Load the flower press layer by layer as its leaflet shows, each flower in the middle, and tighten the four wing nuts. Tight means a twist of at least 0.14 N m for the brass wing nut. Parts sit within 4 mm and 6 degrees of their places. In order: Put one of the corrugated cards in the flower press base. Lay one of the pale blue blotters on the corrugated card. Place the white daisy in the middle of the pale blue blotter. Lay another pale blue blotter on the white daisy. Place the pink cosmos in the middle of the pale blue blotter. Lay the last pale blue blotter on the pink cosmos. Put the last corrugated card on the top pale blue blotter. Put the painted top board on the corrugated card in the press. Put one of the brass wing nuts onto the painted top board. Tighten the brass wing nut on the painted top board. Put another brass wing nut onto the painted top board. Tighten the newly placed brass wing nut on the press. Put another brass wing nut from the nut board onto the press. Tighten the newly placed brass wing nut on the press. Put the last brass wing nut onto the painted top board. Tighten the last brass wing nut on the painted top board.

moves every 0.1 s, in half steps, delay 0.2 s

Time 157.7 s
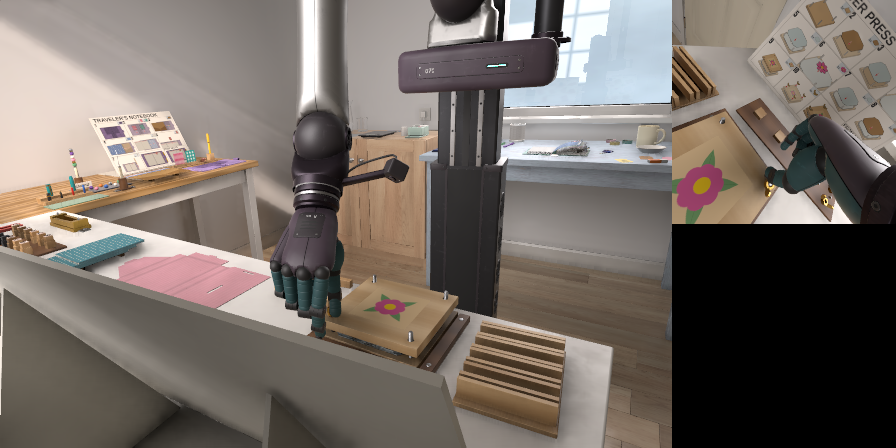C518 R489568363500600500476500403017t521524624i515570625m507543574r490540566l479539559e498433420

R503498550t499496501
R521498548
R535500538t501497501
R544500520
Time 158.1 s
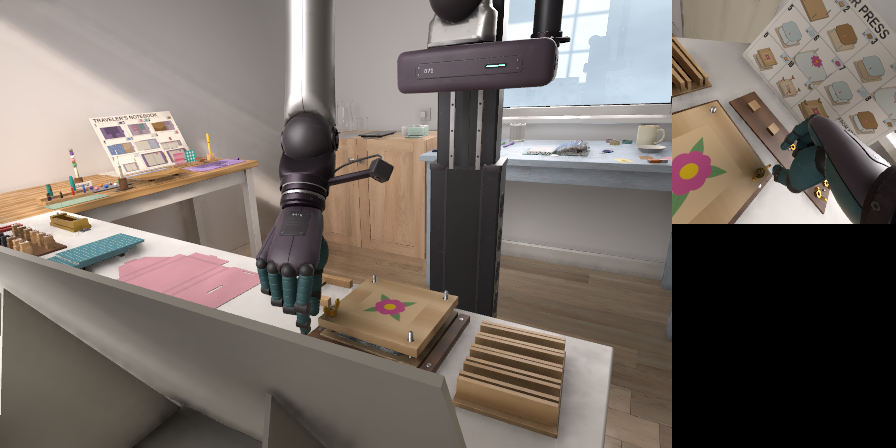C518 R486568369500600500477500403015t514526624i515570625m507543574r490540566l479539559e494432424

R545500501
R538498482
R527498470
R511498462
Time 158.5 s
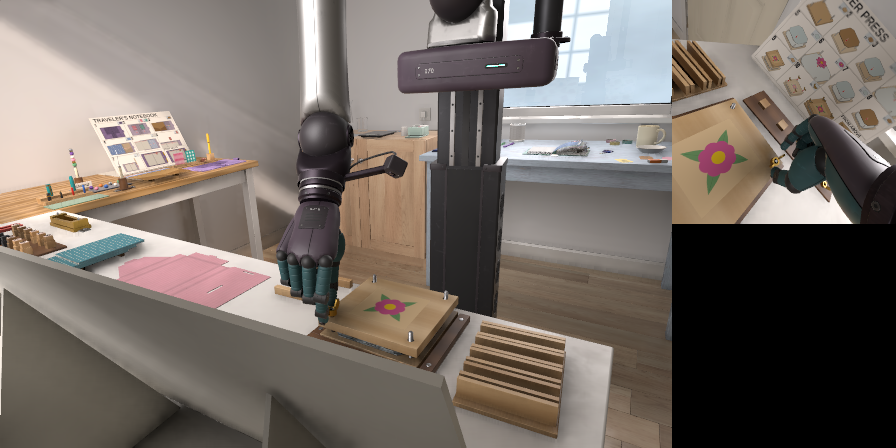C518 R492568372500600500477500403017t514524624i515570625m507543574r490540566l479539559e497431421

R493498460t503502500
R474498471t504504499
R459498482t503508499
R457498486t500511499
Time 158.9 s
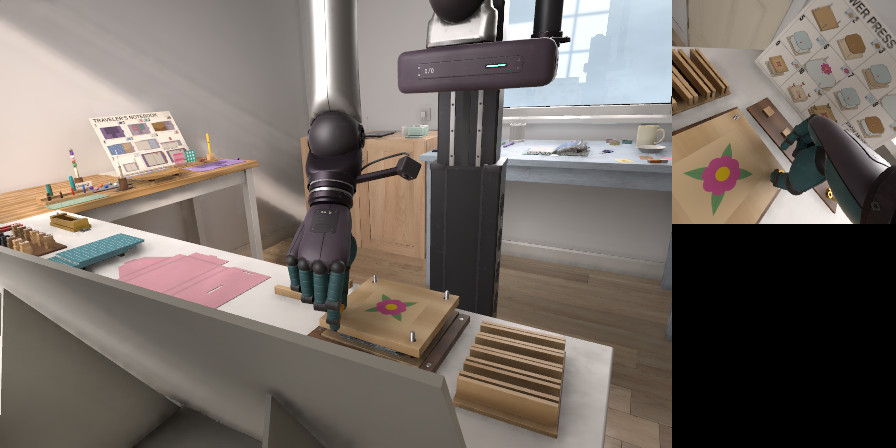C518 R494568367500600501477501403023t513518625i515570625m507543574r490540566l479539559e500431417

R461500484t496511499
R464500496t493509498
R470500516t493505499
R485498541t497498500
